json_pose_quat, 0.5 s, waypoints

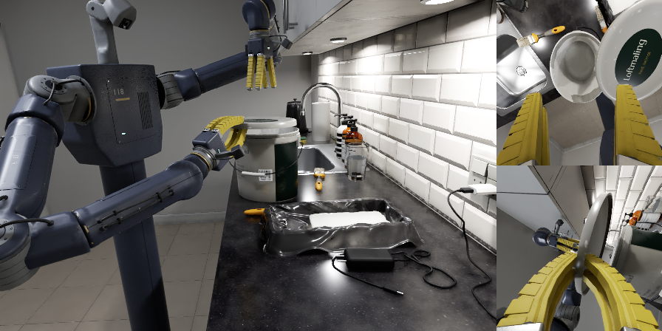R 480 -6 291, 18 89 42, 8 41 -91, 4. L 458 219 368, 0 0 -100, 3 -100 0, 110. Camera 877 -761 409, -43 86 -27, 90 43 -6
{"right": {"position": [0.480, -0.006, 0.291], "rotation": [0.837, -0.538, 0.052, -0.083], "gripper": 0.004}, "left": {"position": [0.458, 0.219, 0.368], "rotation": [0.001, -1.000, -0.015, 0.001], "gripper": 0.110}}

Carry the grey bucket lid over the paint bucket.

{"right": {"position": [0.461, 0.106, 0.289], "rotation": [0.843, -0.538, -0.007, 0.010], "gripper": 0.000}}
